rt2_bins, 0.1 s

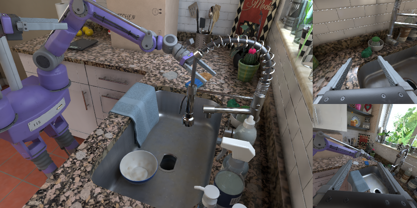R 349 -84 568, 52 84 -15, 85 -52 6, 80. L 773 265 303, 86 -29 -41, -31 -95 1, 80. Camera 844 -571 722, -29 77 -57, 93 36 0

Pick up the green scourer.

0 128 128 128 128 128 128 0 139 124 118 128 128 128 0
